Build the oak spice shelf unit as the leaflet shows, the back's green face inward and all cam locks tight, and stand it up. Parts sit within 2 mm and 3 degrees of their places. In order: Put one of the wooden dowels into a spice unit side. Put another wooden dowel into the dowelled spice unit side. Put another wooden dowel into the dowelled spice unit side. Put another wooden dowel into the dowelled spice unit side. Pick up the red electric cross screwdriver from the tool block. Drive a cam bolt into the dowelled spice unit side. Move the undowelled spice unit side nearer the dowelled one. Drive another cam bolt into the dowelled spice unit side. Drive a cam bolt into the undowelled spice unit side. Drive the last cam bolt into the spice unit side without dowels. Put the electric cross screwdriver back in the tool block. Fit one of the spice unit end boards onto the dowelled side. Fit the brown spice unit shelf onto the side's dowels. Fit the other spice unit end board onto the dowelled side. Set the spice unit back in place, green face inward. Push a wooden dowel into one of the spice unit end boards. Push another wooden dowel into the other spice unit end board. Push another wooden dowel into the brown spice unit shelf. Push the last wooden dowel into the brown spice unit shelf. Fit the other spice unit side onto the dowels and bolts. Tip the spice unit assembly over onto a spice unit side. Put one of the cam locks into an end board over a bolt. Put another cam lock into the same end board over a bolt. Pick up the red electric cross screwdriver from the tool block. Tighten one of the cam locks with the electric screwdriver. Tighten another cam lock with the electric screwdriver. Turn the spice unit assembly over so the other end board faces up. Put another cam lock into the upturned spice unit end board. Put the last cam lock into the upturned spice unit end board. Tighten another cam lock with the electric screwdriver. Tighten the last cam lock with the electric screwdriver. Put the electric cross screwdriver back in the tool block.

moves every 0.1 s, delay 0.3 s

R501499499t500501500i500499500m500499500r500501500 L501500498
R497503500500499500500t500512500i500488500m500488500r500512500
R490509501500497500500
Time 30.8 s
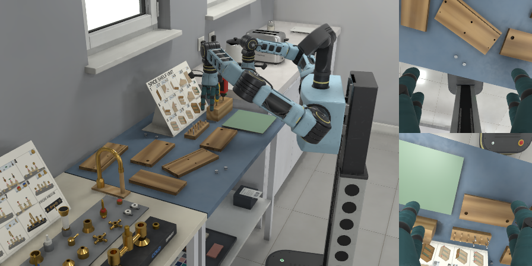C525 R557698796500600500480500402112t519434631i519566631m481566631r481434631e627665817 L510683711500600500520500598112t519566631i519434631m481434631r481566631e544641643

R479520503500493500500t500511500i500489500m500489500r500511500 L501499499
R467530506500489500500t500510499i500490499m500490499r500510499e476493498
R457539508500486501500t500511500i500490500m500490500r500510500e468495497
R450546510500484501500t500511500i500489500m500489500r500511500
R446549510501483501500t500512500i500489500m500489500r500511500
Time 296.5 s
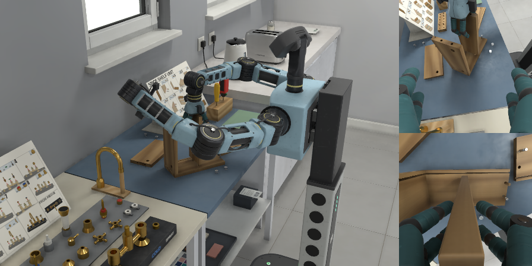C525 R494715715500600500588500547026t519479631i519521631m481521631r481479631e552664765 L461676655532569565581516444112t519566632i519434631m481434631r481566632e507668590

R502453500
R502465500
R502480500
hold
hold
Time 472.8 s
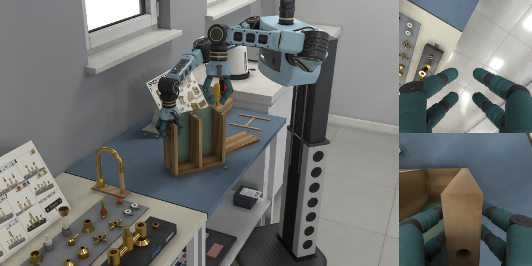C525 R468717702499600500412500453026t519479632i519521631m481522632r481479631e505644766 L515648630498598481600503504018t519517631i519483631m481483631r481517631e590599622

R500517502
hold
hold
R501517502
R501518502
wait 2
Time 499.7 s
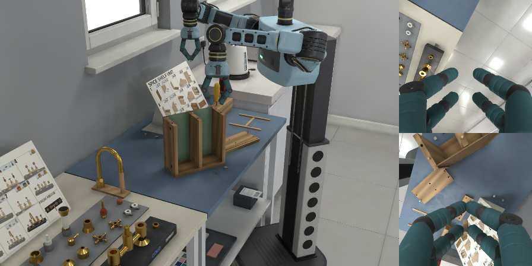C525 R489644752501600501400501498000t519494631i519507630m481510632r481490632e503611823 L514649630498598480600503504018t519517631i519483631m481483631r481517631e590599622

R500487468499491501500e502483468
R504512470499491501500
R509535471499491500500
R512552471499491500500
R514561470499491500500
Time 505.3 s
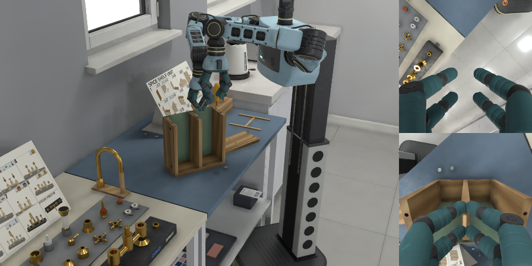C525 R500684705500600500412500452000t519495631i519508630m481507631r481493631e498617781 L513643633497599487595507532020t519518631i519482631m481482631r481518631e589597623

R471477563e503490557 L494473514511462504500e496491507
R471477566 L495474513512462503500e497491506
R470476567 L496474512512462502500
R470475567 L497477512513462501500
R470476566i500497499 L497481513513463500500
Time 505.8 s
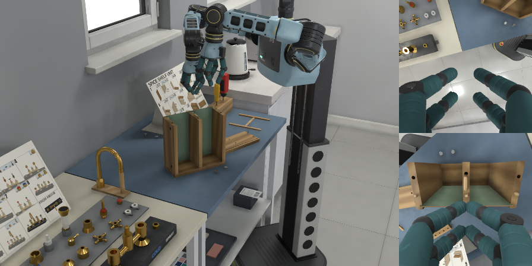C525 R491672722500600499412499452000t519495631i519508630m481507631r481493631e497612799 L509632638492600500562505578020t519518631i519482631m481482631r481518631e587593625

R470476566 L497487516513463499500
R470476566 L496492518513463498500
R470475567 L497497520514463497500e501496503
R470476566 L497499522515463496500
R472478563e517501525 L499501523515463496500
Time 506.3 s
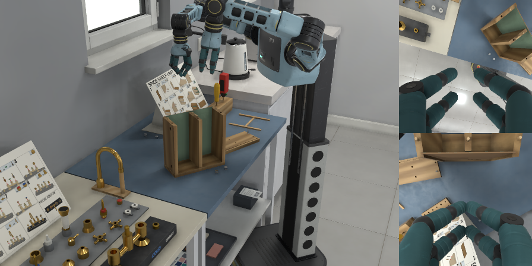C525 R478662750500600499412499452000t519495631i519508630m481507631r481493631e503611823 L507623644487598513512489599020t519518631i519482631m481482631r481518631e587590627

R475479557e514497518 L499501523515463495500
R480483545i500496499e510498512 L500502522516464494500e502505496
R486488532 L501503522516465493500e501507495
R492493518 L501503523517465491500e502506496
L501503524517465491500e503502498
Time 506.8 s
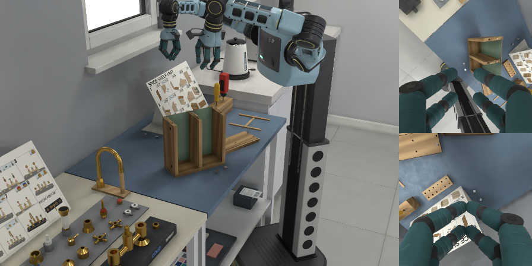C525 R465652776500600499412500452000t519495631i519508630m481507631r481493631e511612836 L505622653482595525458470586020t519518631i519482631m481482631r481518631e589589628

L502503525518465490500
L503503526518466490500e503506496
L503504527518466489500e502506496
L503503528518467488500
L502503528519468486500
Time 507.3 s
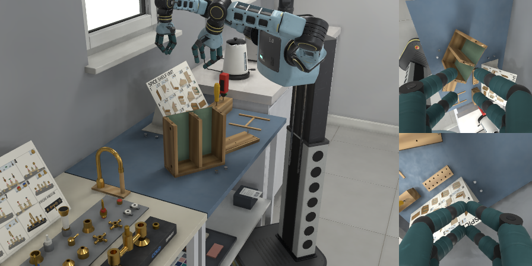C525 R461649785500600500412500452000t519495631i519508631m481507631r481493631e513611839 L504624664477590537419461544020t519518631i519482631m481482631r481518631e590591626

L502503529520468485500
L502504529520468485500e500504497
L503503528519470486500e501505497
L503502520514479490500
hold
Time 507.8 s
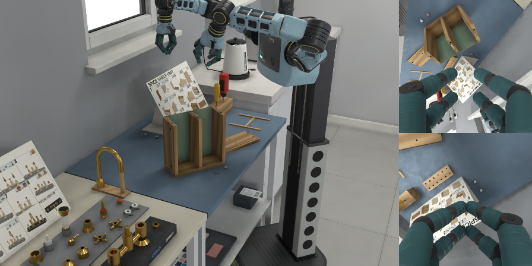C525 R461649785500600500412500452000t519495631i519508631m481507631r481493631e513611838 L505625676472583548404473490020t519518631i519482631m481482631r481518631e592592625

hold
hold
hold
hold
hold
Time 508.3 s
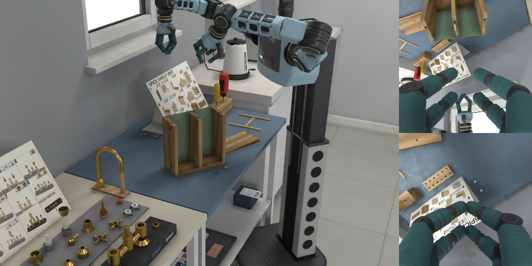C525 R461649785500600500412500452000t519495631i519508631m481507631r481493631e513611838 L505626683468578554409491460020t519518631i519482631m481482631r481518631e593593624

R502500500
R503500499 L502500499
hold
L502500499
hold
R501499500
hold
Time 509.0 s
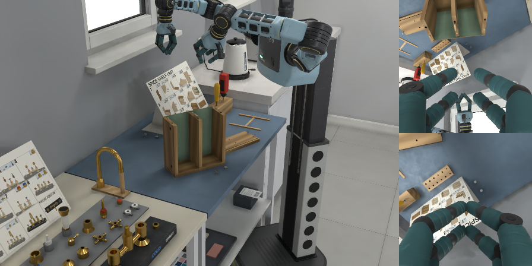C525 R461649784500600500412500452000t519495631i519508631m481507631r481493631e513611839 L505626683468578554409491460020t519518631i519482631m481482631r481518631e593593624

L502500501501498499500
L503505507506490494500
L503511514513481489500
L504518517518475484500e501511494
L504523516521473482500
L505526513522473481500
L504527512522473481500e503518491
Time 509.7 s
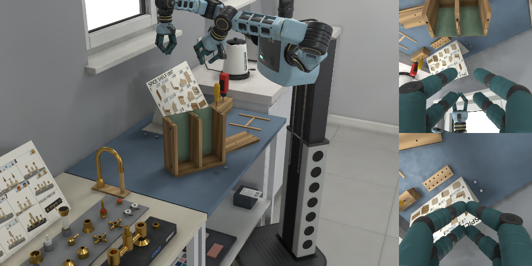C525 R461649784500600500412500452000t519495631i519508631m481507631r481493631e513611838 L505628685468577556413498451020t519518631i519482631m481482631r481518631e593594624

Rt500501499 L504527512522474480500e502519491
Ri500497498 L504527513523474479500e500521492
L504527513523475478500e500519493
Rt500502499 L503526512523476478500e499518494
Ri500497499 L502526512523478478500e497517495
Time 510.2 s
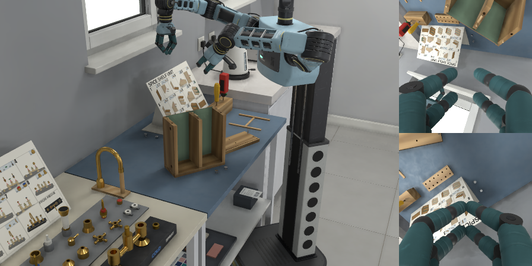C525 R461649784500600500412500452000t519494631i519508631m481507631r481493631e513611838 L506638692463567565443538427020t519518631i519482631m481482631r481518631e594600620

L501525512524478478500
L501525511524479477500
L501524511524479476500
L500524511524481475500
L500524510525482475500
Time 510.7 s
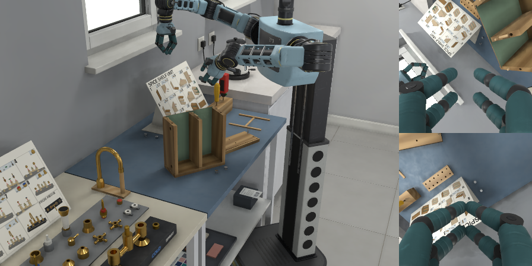C525 R461649784500600500412500452000t519494630i519507630m481507631r481493631e513611838 L506649697459556572487575435020t519518631i519482631m481482631r481518631e594608618

L499524510525483475500
L498524508525483475500
L498524508525484474500
L497524507526484474500
L497524507526486474500
